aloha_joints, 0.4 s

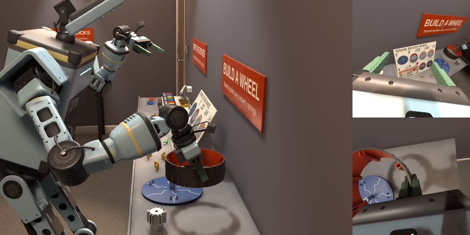R joints 57 49 -25 98 -128 88 13, 570 -385 157, 43 6 -90, 17 -98 1, 6. L joints 27 60 48 131 -85 86 3, 382 400 444, 80 -43 -42, -48 -88 0, 110. Torso joints 466. Camera 496 -1443 630, -1 96 -27, 100 1 0
[0.465, 1.039, 0.831, 2.286, -1.489, 1.501, 0.061, 1.00, 0.999, 0.848, -0.438, 1.708, -2.226, 1.531, 0.225, 0.06, 0.466]

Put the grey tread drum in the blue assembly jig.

[0.464, 1.038, 0.833, 2.287, -1.488, 1.502, 0.061, 1.00, 1.018, 0.770, -0.512, 1.858, -2.166, 1.585, 0.166, 0.00, 0.466]
